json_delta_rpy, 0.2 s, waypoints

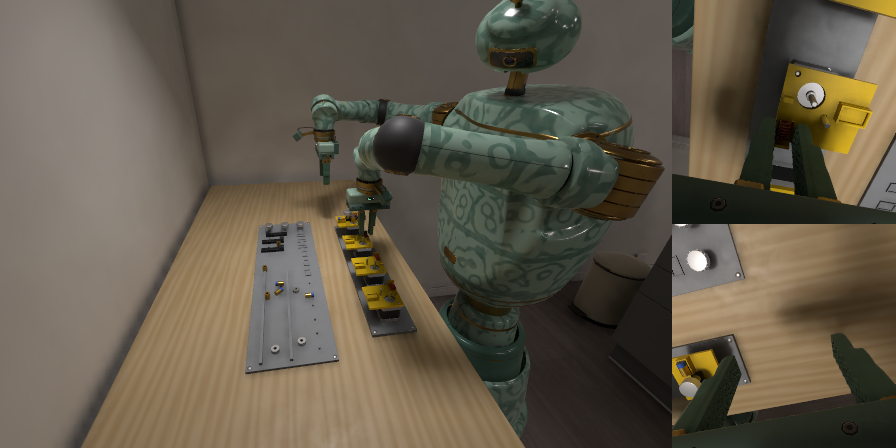R 429 -374 146, -1 0 -100, 0 -100 0, 78. L 346 -127 69, 0 0 -100, 100 0 0, 16. Base. Camera 567 620 495, -16 -87 -47, -99 17 1

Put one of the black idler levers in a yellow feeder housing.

{"right": {"position": {"x": 4.3, "y": 4.1, "z": 0.4}, "grip": 0.34}, "left": {"position": {"x": 2.0, "y": 10.8, "z": 34.5}}, "base": {"forward": -0.1, "left": 0.0, "turn_left": 0.0}}
